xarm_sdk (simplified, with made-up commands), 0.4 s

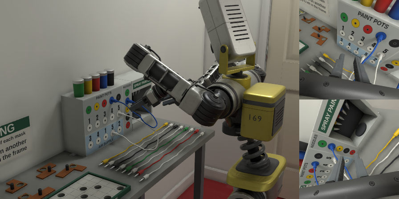R 456 -183 178, 90 6 -42, -27 -68 -68, 24. L 467 46 214, 75 33 -57, 40 -92 -1, 24. Base. Camera -439 1338 756, 51 -80 -31, -84 -54 0
right.set_servo_cartesian([456.2, -182.8, 178.1, -121.8, -36.8, -66.0])
right.set_gripper_position(188)
left.set_servo_cartesian([467.3, 45.6, 213.6, -178.7, -55.4, 22.3])
left.set_gripper_position(182)
base.move(0.0, 0.0, 0.0)

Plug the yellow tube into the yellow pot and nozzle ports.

right.set_servo_cartesian([433.8, -217.4, 156.9, -132.4, -44.0, -74.3])
left.set_servo_cartesian([445.8, 84.7, 177.8, -179.0, -55.0, 37.6])
